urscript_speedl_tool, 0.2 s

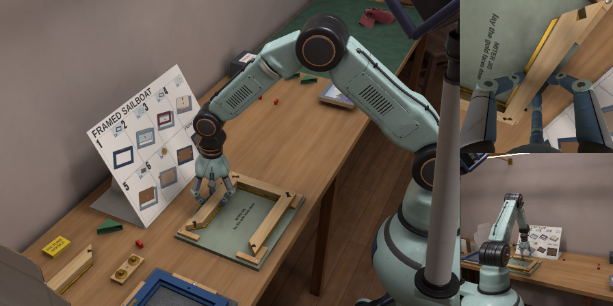R -48 982 1145, 0 100 -1, -88 1 47, 39, tips 0 -30 147, 22 14 146, -22 14 146. Base. Camera 1021, 0 59 81, 100 0 0

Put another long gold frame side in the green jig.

speedl(in_tool([0.004, 0.002, 0.012, 0.01, -0.04, 0.01]), a=5)
rq_move(213)
set_thumb([0.000, 0.000, 0.000])
set_index([0.000, 0.000, 0.000])
set_middle([0.000, 0.000, 0.000])
set_base([0.000, 0.000, 0.00])
